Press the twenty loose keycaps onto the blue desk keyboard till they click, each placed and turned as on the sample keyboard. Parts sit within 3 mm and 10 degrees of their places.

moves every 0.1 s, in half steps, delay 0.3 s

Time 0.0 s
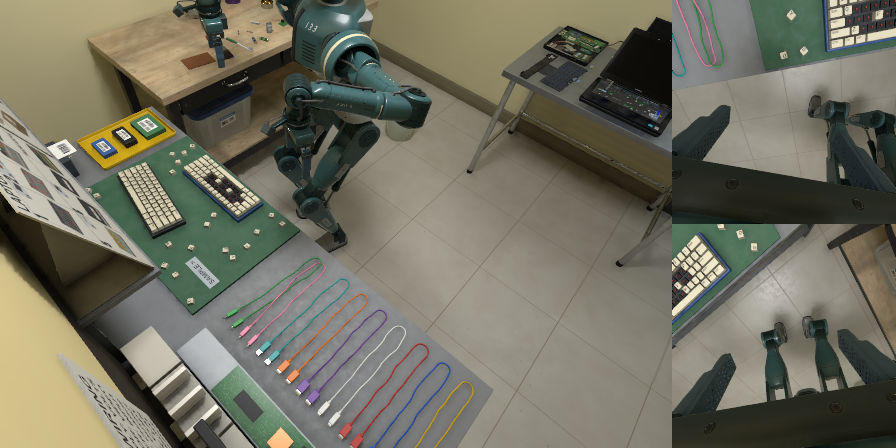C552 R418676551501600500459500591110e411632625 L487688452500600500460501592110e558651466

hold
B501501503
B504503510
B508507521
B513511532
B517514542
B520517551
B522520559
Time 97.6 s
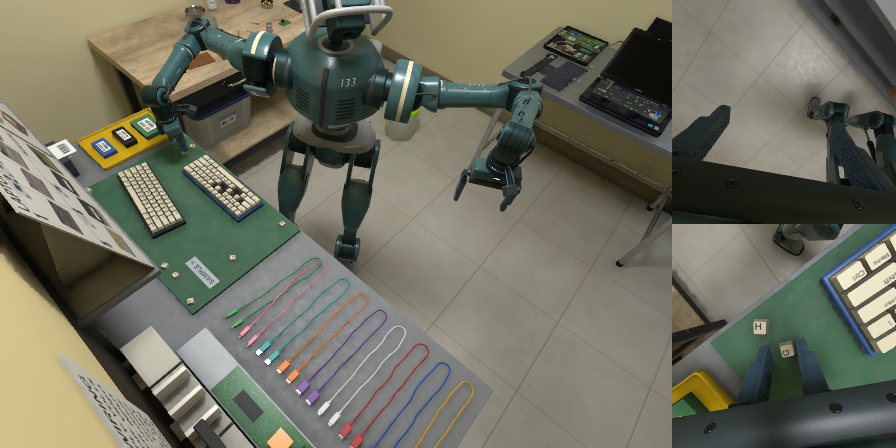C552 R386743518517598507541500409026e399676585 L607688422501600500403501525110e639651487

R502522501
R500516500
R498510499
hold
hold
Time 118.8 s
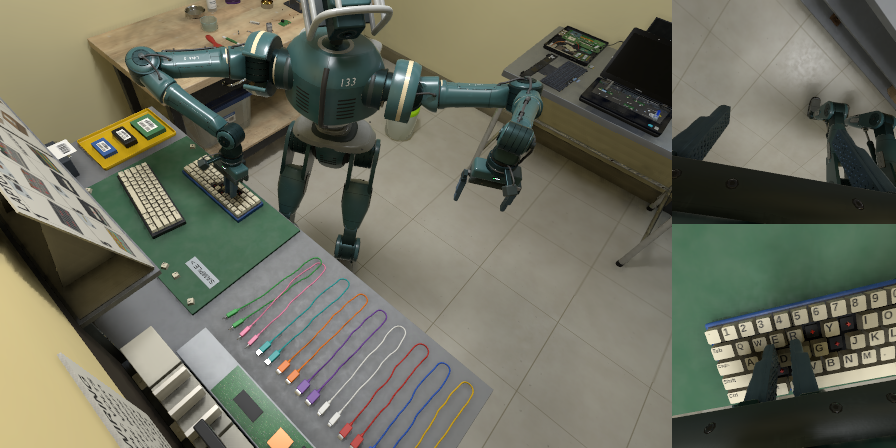C552 R433742466489599488427500568015e379661508 L607688422501600500403501525110e639651487

hold
hold
R500494500
R498490501499500502478
R498492501
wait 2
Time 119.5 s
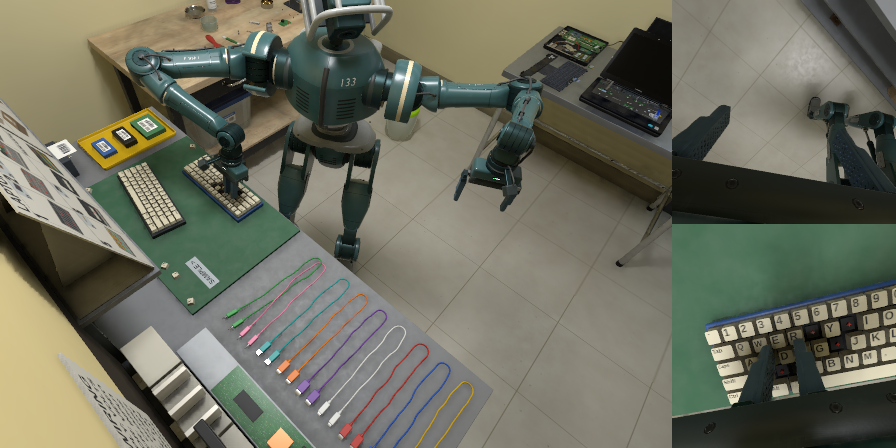C552 R433742466489599488427500568022e379661508 L607688422501600500403501525110e639651487

hold
hold
hold
R501506498
R500514500
R500520500
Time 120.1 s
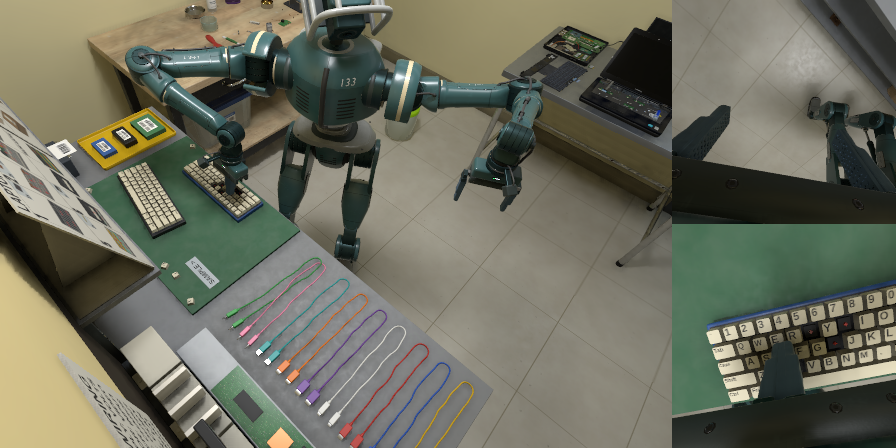C552 R433741466488599488427500568000e378661509 L607688422501600500403501525110e639651487

R500520500
R499520502
hold
hold
hold
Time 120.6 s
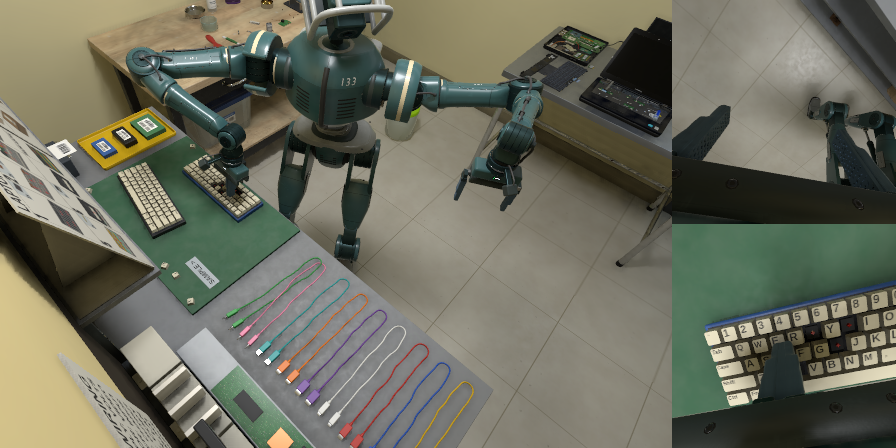C552 R433743466488598487427500568000e379661508 L607688422500600500403500525110e639651487

R495498490
R489480474500502500526
R476470445
R470474425500504500500
R461482403500506500500
R456488392500506500500
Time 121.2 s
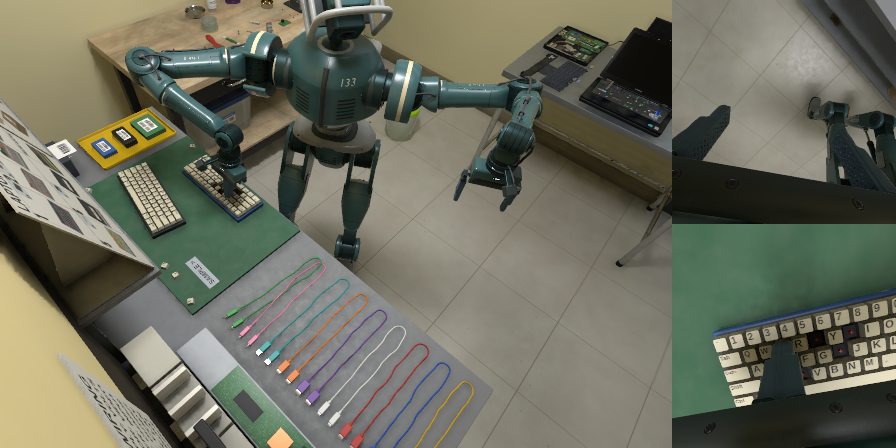C552 R431740463488598488427499569003e379661508 L607688422501600500403501525110e639651487

R453494389500504500500
R453498389500506500500e523494448
R453500389498506499500e529496444
R453502389498506501500
R453508389499504502500
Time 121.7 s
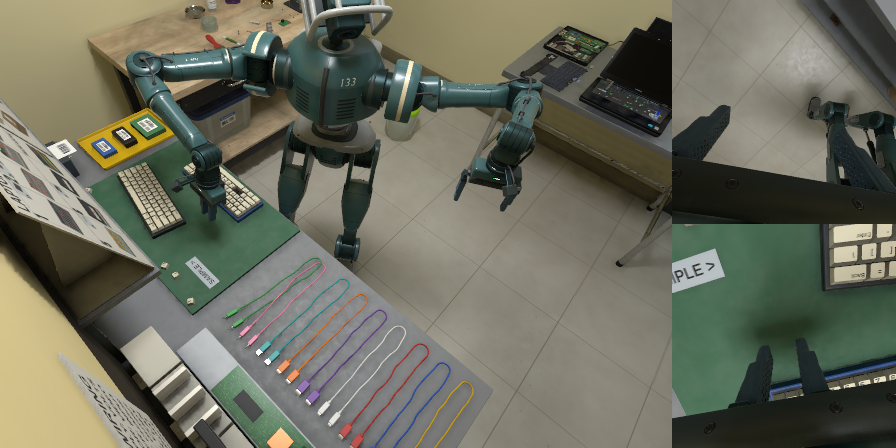C552 R421737436487599489430499572026e382658499 L607688422501600500403501525110e639651487

R455512389500504500500
R457516396498506499500
R462520408498506499500
R470524431
R480524455499502502500
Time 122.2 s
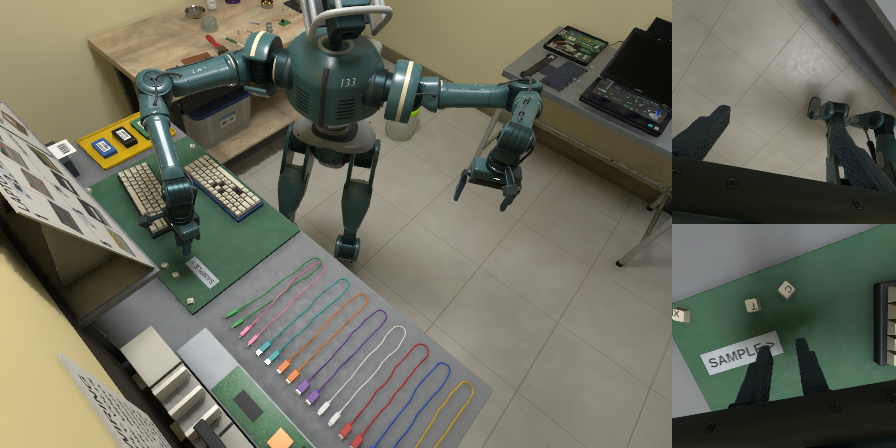C552 R409739407487599490434499575026e392660482 L607688422501600500403501525110e639651487

R490516478
hold
hold
hold
R498512499498500499500
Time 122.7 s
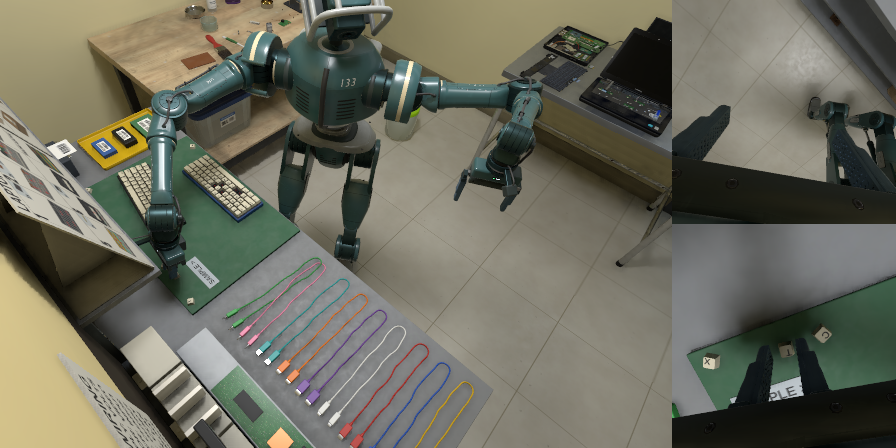C552 R403744394487599490436499577026e403668471 L607688422501600500403501525110e639651487

R498522499
R498528501
R500522500
R500516500
R500510500
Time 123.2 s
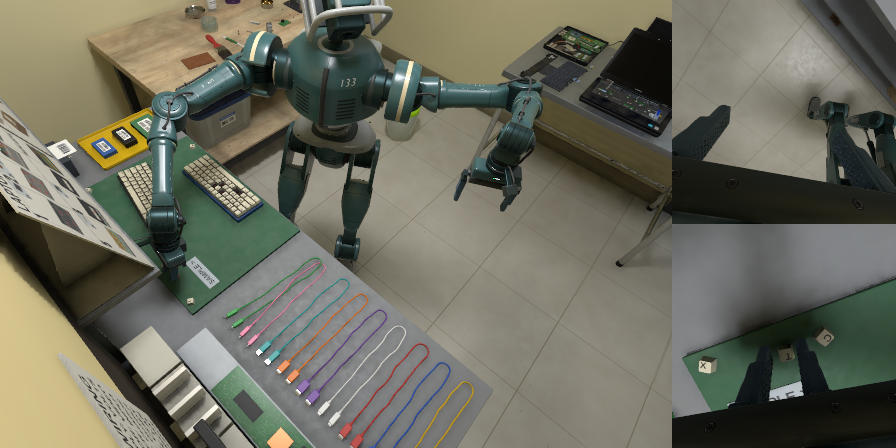C552 R403747394487598489436500577026e402669471 L607688422501600500403501525110e639651487

hold
hold
R501500498500500500487
hold
hold
